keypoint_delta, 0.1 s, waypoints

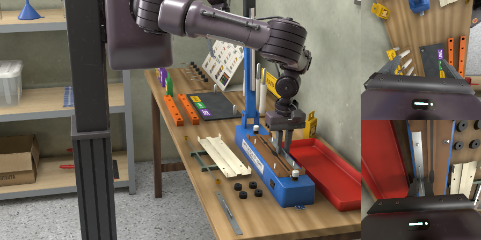R 309 648 1324, 0 100 1, -98 0 -20, 15. L 173 446 1745, 21 98 -7, -97 22 7, 110. Base. Camera 726, 0 38 92, 100 1 0

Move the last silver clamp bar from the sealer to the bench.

R500500501486500496514500501 L500500500500501501500500501 B500500500
